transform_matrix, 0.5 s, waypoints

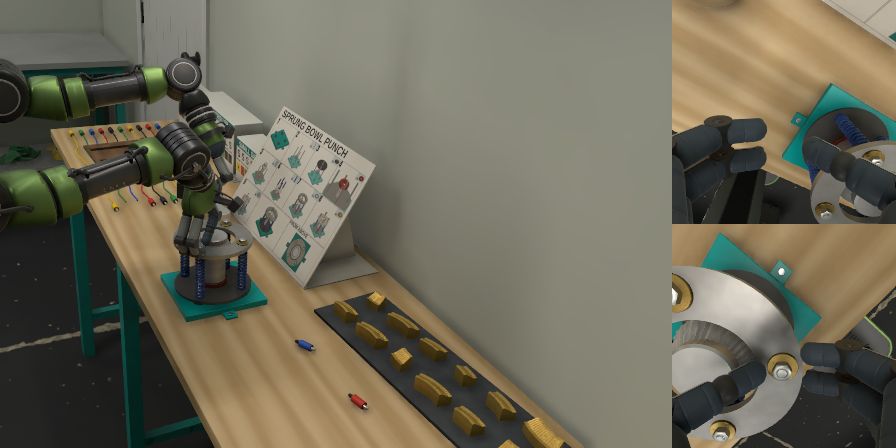R 539 -71 132, 0 0 -100, -72 -70 0, 24, tips 0 -21 130, 12 20 130, -12 21 131. L 619 125 164, 0 0 -100, 41 -91 0, 24, tips 0 21 129, 12 -20 131, -12 -19 130. Base. Camera 148 -1189 783, 47 77 -44, 87 -48 9
right matrix: 0.696 -0.718 -0.001 0.539 -0.718 -0.696 -0.004 -0.071 0.002 0.004 -1.000 0.132; gripper: 0.024; thumb: 0.000 -0.021 0.130; index: 0.012 0.020 0.130; middle: -0.012 0.021 0.131
left matrix: 0.913 0.408 0.001 0.619 0.408 -0.913 0.002 0.125 0.002 -0.002 -1.000 0.164; gripper: 0.024; thumb: 0.000 0.021 0.129; index: 0.012 -0.020 0.131; middle: -0.012 -0.019 0.130
base: 0.000 0.000 0.000

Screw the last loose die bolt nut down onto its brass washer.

right matrix: 0.999 0.053 0.000 0.541 0.053 -0.999 -0.003 -0.067 0.000 0.003 -1.000 0.132; gripper: 0.025; thumb: 0.000 -0.021 0.129; index: 0.012 0.019 0.130; middle: -0.012 0.020 0.131
left matrix: 0.913 0.408 0.000 0.619 0.408 -0.913 0.002 0.125 0.001 -0.002 -1.000 0.164; index: 0.012 -0.020 0.130; middle: -0.012 -0.020 0.130
